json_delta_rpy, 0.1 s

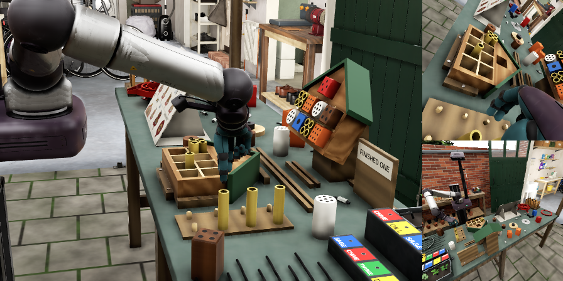R 442 -156 145, 0 0 -100, 31 95 0, 48, tips 15 15 124, 24 78 125, 6 79 125, -10 40 66, -21 39 60. Base. Camera 158 -1192 561, 23 92 -31, 97 -23 2

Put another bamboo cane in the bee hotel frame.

{"arm": {"position": {"x": 0.1, "y": -0.1, "z": -2.8}, "grip": 0.49, "thumb": {"thumb_x": -0.1, "thumb_y": 3.0, "thumb_z": 0.5}, "index": {"index_x": 0.0, "index_y": -2.5, "index_z": 0.0}, "middle": {"middle_x": 0.0, "middle_y": -2.5, "middle_z": 0.0}}}
